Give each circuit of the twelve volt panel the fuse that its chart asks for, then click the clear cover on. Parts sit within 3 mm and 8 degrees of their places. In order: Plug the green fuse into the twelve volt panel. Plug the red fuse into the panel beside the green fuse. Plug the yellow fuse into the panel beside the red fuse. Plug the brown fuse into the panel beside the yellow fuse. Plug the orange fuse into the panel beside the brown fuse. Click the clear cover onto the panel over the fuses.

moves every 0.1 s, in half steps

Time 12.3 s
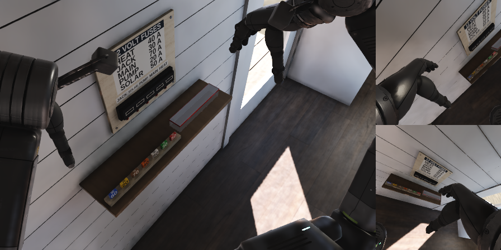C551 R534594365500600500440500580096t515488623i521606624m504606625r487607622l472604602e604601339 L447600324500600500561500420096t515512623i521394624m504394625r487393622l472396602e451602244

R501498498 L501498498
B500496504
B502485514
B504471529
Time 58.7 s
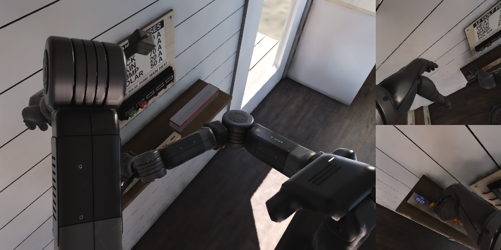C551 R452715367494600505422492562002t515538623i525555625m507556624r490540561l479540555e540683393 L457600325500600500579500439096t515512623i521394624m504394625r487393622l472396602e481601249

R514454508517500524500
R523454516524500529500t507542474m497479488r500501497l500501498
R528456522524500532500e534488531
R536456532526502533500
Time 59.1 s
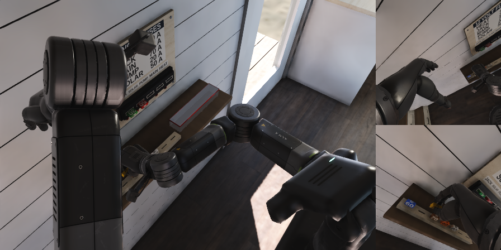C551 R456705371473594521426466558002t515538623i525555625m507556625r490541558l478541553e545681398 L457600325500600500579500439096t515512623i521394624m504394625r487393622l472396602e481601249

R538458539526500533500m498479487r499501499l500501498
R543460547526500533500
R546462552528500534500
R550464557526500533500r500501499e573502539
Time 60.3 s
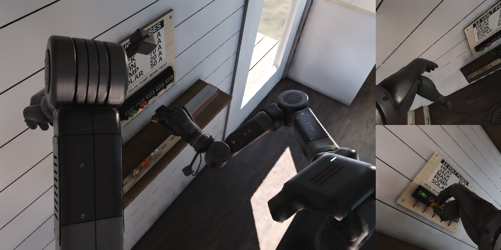C551 R480685408427535558472406522002t514538623i524555625m506556625r490542556l478542551e588683416 L457600325500600500579500439096t515512623i521394624m504394625r487393622l472396602e481601249

R523486558528500534500e542516500
R514490554526500533500e523518499
R507490549526500533500e507518497
R500494539524500532500e491520496
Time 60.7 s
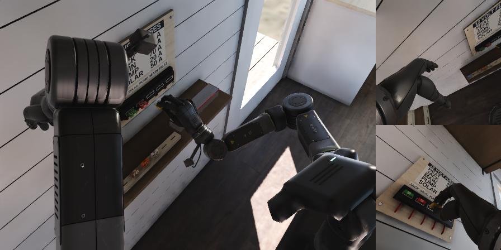C551 R482682419422508562494400505002t514538623i524555625m506556625r490542556l478542551e593687416 L457600325500600500579500439096t515512623i521394624m504394625r487393622l472396602e481601250

R492496529522500528500
R490500518517500521500
R490498510512500514500i494476487m499479487r500501500
hold
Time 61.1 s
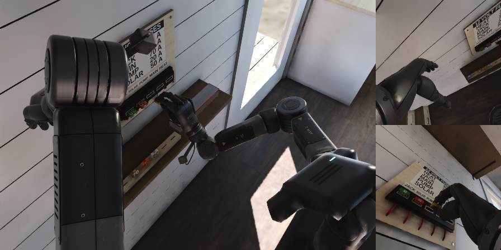C551 R480682423422491562507400494002t514538623i524555625m506556625r490543556l478542551e589690415 L457600326500600500579500439096t515512623i521394624m504394625r487393622l472396602e481601250

hold
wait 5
R500498497
hold
hold
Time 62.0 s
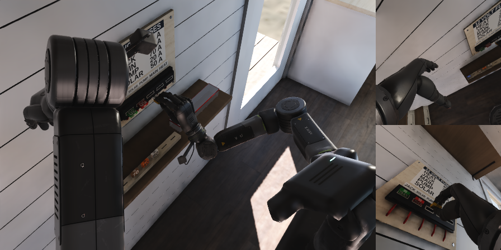C551 R480682423422491562507400494002t514538623i523555625m506556625r490543556l478542551e589690414 L457600325500600500579500439096t515512623i521394624m504394625r487393622l472396602e481601250

R501496496
hold
R500496497500500503500
hold
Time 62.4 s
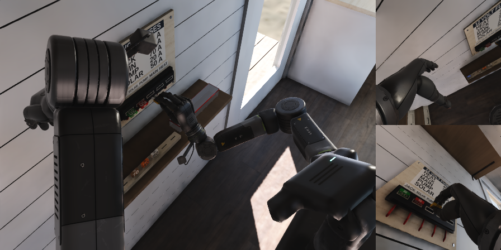C551 R480682422422490562508400494002t514538623i523555625m506556625r490543556l478542551e589690414 L457600325500600500579500439096t515512623i521394624m504394625r487393622l472396602e481601250

R495498504498500503500t508541475i495475487
R489498509495500504500
R486498510
R487498508
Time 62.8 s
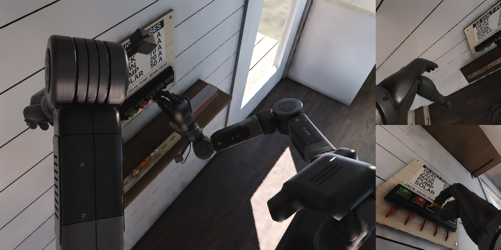C551 R478682424422490562510401496002t514538623i523555625m506556625r490543556l478542551e586691414 L457600325500600500579500439096t515512623i521394624m504394625r487393622l472396602e481601250

R491498506
R491498506
R491498506
R489496509
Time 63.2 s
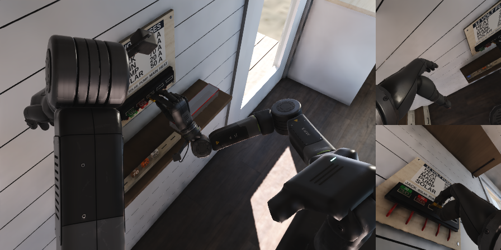C551 R476682425422490562510401496002t514538623i524555625m506556624r490543556l478542551e585691414 L458600325500600500579500439096t515512623i521394624m504394625r487393622l472396602e481601250

R485498511
R485498511
R484500513
R480500515500500500500
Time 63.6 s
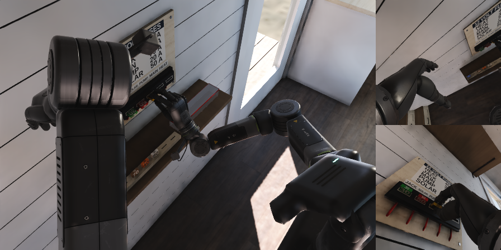C551 R474682426422490562510401496002t514538623i524555625m506556624r490543556l478542551e584692413 L458600325500600500579500439096t515512623i521394624m504394625r487393622l472396602e481601250

hold
R486500510t507542474i495477488m498480488
hold
hold
R495500504t503523490i497488495m499489495
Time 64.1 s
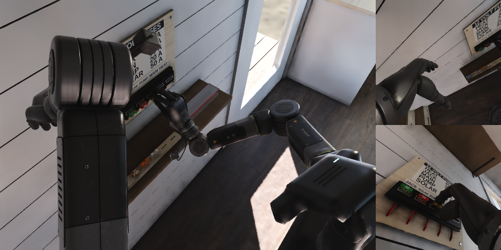C551 R474682427422489562511401496002t514539623i524555625m507556624r490543556l478542551e583692413 L458600325500600500579500439096t515512623i521394624m504394625r487393622l472396602e481601250

R501498498t500499500i500499500m499500500e503492502
R502498497i500501500m499501500
R505498493t500498500i500501500
R510500485498500496500t500499499i500502499m500502499
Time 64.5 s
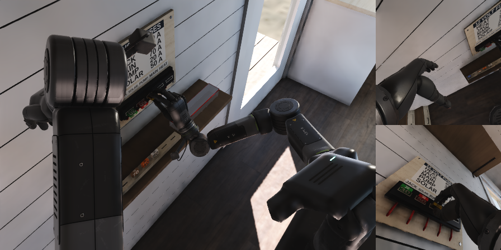C551 R474682426422490562510401496007t514536624i524558626m506558625r490543556l478542551e584691414 L457600326500600500579500439096t515512623i521394624m504394625r487393622l472396602e481601249

R518500474495500494500t500498499i500502499m500502499
R520498468489500485500t500493500i500507499m500507499r500498503l500498503
R515498464482500477500t501493501i500508499m500508500r500497504l500499503
R508498461478500472500i500506500m500505501r500498506l501498506
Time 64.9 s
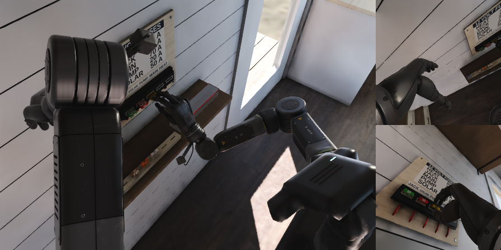C551 R478683420422505562498400506021t514530623i524565625m506566624r490541559l478541553e588690415 L457600325500600500579500439096t515512623i521394624m504394625r487393622l472396602e481601249

R503500458477500470500t501498501i500501501m500500501r500500504l500500504e510478507
R497504456476498468500i500499501r500500503l500500503e501476506
R493504454476498468500r500500502l500500502e492478504
R491508450476498468500r500500502e480482501
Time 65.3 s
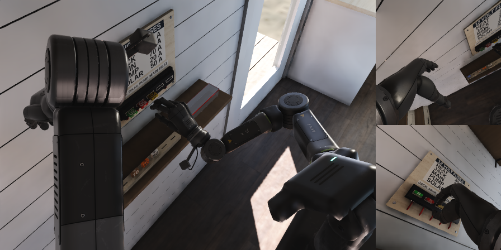C551 R477685412425531558477405522021t515529624i524565626m506565625r490540563l478540557e589686415 L457600325500600500579500439096t515512623i521394624m504394625r487393622l472396602e481601249

R487510449477500467500r500500502e470482501
R482512449476500468500r500500502l500500501e460480498
R481514447476500468500
R478516448476498468500
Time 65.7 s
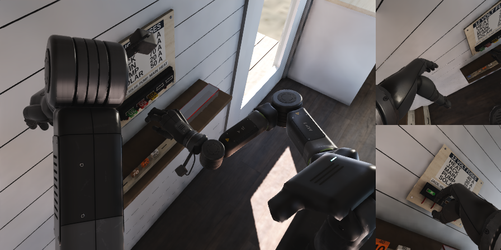C551 R474688403433553552460415535021t515529624i524565626m506565625r490540565l478540559e582682415 L457600325500600500579500439096t515512623i521394624m504394625r487393622l472396602e481601249

R475518448476498468500l501499501
R474520450476498468500
R474522450476500468500e440482485
R474524453476500468500e441482483
